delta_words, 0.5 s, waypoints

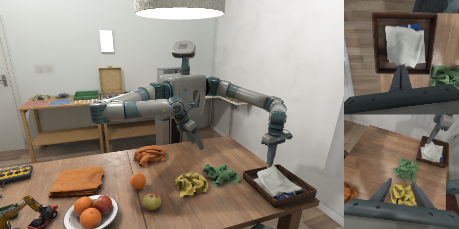R 131 491 993, 45 87 23, 46 0 -89, 70. L 534 610 1006, 0 100 1, -89 0 -46, 2. Base. Camera 712, 0 32 95, 100 0 0

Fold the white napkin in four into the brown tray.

R right 1 L up 70 near 30 tipaway 0 close 2 B500500500
